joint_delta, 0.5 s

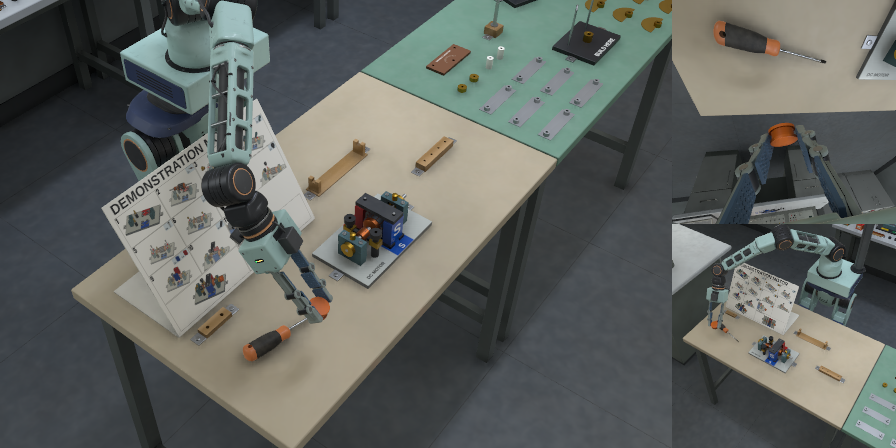R joints 27 58 -23 69 62 52 87, 657 -348 155, 51 16 -84, -31 95 -1, 38. Torso joints 413. Base. Camera 1270 -1074 1301, -44 56 -71, 79 62 0

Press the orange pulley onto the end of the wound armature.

R294438412534270595592490 B500500500
